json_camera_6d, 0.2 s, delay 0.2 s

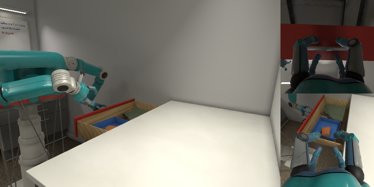R -254 19 879, 25 32 91, 57 71 -41, 50, tips 0 -32 123, 31 0 123, 0 31 123, -31 0 124. L -301 161 1466, 79 41 -45, 18 54 82, 59, tips 0 37 123, 37 0 123, 0 -36 123, -37 0 123. Base. Camera 1177, 2 -98 -21
{"right": {"position": [-0.254, 0.019, 0.879], "rotation": [0.783, -0.622, 0.002, 0.568, 0.714, -0.409], "gripper": 0.050, "thumb": [0.000, -0.032, 0.123], "index": [0.031, 0.000, 0.123], "middle": [0.000, 0.031, 0.123], "ring": [-0.031, 0.000, 0.124]}, "left": {"position": [-0.301, 0.161, 1.466], "rotation": [-0.582, 0.735, -0.349, 0.184, 0.537, 0.823], "gripper": 0.059, "thumb": [0.000, 0.037, 0.123], "index": [0.037, 0.000, 0.123], "middle": [0.000, -0.036, 0.123], "ring": [-0.037, 0.000, 0.123]}, "base": [0.000, 0.000, 0.000]}

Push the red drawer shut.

{"right": {"position": [-0.253, 0.019, 0.879], "rotation": [0.783, -0.622, 0.002, 0.568, 0.714, -0.409], "gripper": 0.050, "thumb": [0.000, -0.032, 0.123], "index": [0.031, 0.000, 0.123], "middle": [0.000, 0.031, 0.123], "ring": [-0.031, 0.000, 0.123]}, "left": {"position": [-0.281, 0.164, 1.452], "rotation": [-0.586, 0.733, -0.346, 0.180, 0.533, 0.827], "gripper": 0.059, "thumb": [0.000, 0.036, 0.124], "index": [0.037, 0.000, 0.123], "middle": [0.000, -0.037, 0.123], "ring": [-0.037, 0.000, 0.123]}, "base": [0.000, 0.000, 0.000]}
